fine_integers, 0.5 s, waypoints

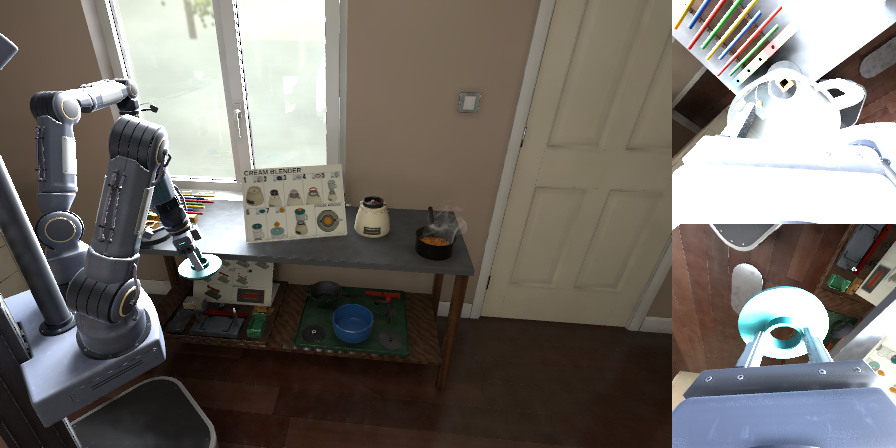R 342 -34 149, 23 -12 -97, 46 89 0, 55. L 414 498 367, 0 0 -100, -9 -100 0, 80. Base. Camera -42 -1022 811, 62 62 -48, 71 -71 0
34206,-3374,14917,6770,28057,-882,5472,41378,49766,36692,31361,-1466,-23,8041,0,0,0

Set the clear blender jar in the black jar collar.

34192,-3380,14935,6771,28059,-880,4473,41400,49750,36778,31352,-1468,-21,8376,-1269,-1772,111
